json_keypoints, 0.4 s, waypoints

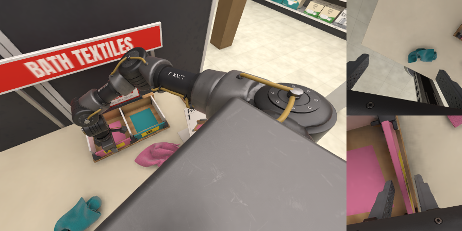R 510 -45 49, 0 0 -100, -96 28 0, 34. L 496 394 526, 0 0 -100, 0 -100 0, 110. Base. Head -45 55. Camera 101 -51 725, 41 -41 -82, -71 -71 0
{"right": {"points": [510.2, -45.3, 168.9, 536.2, -53.0, 49.0, 484.4, -37.8, 48.9]}, "left": {"points": [496.3, 394.5, 646.3, 496.3, 329.4, 526.3, 496.2, 459.4, 526.3]}, "base": [0.0, 0.0, 0.000], "head": [-0.785, 0.960]}

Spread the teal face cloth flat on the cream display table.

{"right": {"points": [507.7, -51.6, 245.2, 534.0, -58.7, 125.3, 481.9, -44.4, 125.2]}, "left": {"points": [496.1, 394.5, 646.4, 496.1, 329.3, 526.5, 496.1, 459.3, 526.3]}, "head": [-0.784, 0.960]}
